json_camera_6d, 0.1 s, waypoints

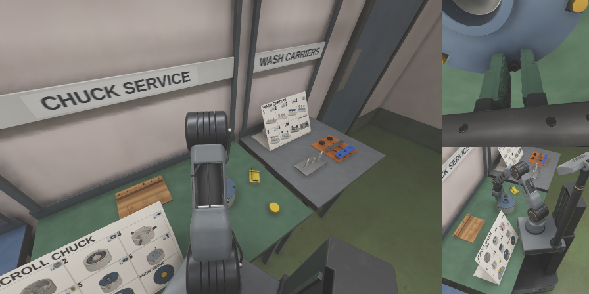R -46 141 865, 1 76 65, -96 19 -21, 15. Base. Head -59 41. Camera 765, 0 -76 -65
{"arm": {"position": [-0.046, 0.141, 0.865], "rotation": [0.288, 0.625, -0.726, -0.958, 0.192, -0.215], "gripper": 0.015}, "base": [0.000, 0.000, 0.000], "head": [-1.035, 0.713]}

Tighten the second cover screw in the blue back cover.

{"arm": {"position": [-0.044, 0.140, 0.866], "rotation": [0.511, 0.556, -0.655, -0.859, 0.336, -0.386], "gripper": 0.014}, "base": [0.000, 0.000, -0.001], "head": [-1.031, 0.713]}
